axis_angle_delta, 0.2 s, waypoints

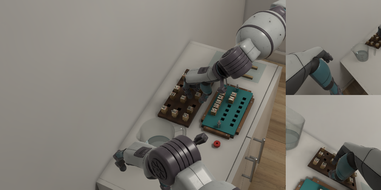R 704 111 78, 6 2 -100, 98 18 6, 12, tips 21 36 153, 23 81 155, 8 54 93. L 537 570 308, 0 1 -100, -100 0 0, 119, tips 22 14 152, 30 -130 154, 6 -130 154. Camera 138 923 1242, 48 -45 -75, -76 -64 -9

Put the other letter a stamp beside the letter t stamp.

right position: 3.7 4.0 -0.1; rotation: 0.36 -0.73 0.58 0.9; gripper: 1.2; thumb: 0.0 0.0 0.0; index: 0.0 0.0 0.0; middle: 0.0 0.0 0.0
left position: 0.0 0.0 0.0; rotation: -0.83 -0.55 -0.04 0.1
